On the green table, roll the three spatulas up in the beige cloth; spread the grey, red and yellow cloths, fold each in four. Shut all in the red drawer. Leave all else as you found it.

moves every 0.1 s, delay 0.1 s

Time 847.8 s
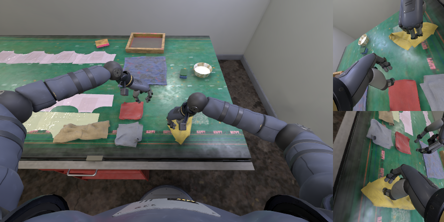C555 R513651333520597489414523545019t515530624i524563625m506565625r490540566l479540560e596598294 L469638366492600497407492463026t515474624i524433625m506432625r490460566l479461559e396573305 E500555

R500514499500500499500
R500513500
R500511499
R500507499
hold
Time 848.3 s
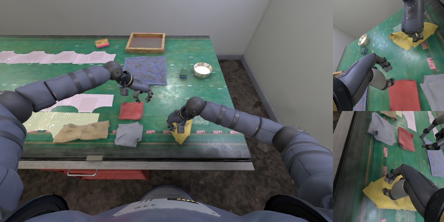C555 R513658333522597488415525546019t515530625i524564626m506564625r490540567l479540560e595601293 L469638366492600497407492463026t515474624i524433625m506432625r490460566l479461559e396573305 E500555

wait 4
R500500500
R500501500
hold
R500501500
R501501500
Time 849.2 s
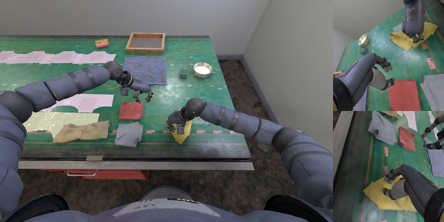C555 R513658333521597489414524546019t515530625i524564626m506564625r490540567l479540560e595601293 L469638366492600497407492463026t515474624i524433625m506432625r490460566l479461559e396573305 E500555

R501501499
R501502499
hold
Ri500501500
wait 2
R502501500i500501500
R504501499
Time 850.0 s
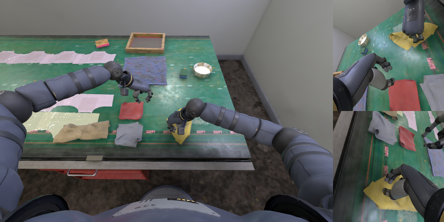C555 R513659333521597489414524546019t515530625i524564625m506564625r490540567l479540560e595601293 L469638366492600497407492463026t515474624i524433625m506432625r490460566l479461559e396573305 E500555

R507501498
R509501498
R510501498
R511500497
R511500497
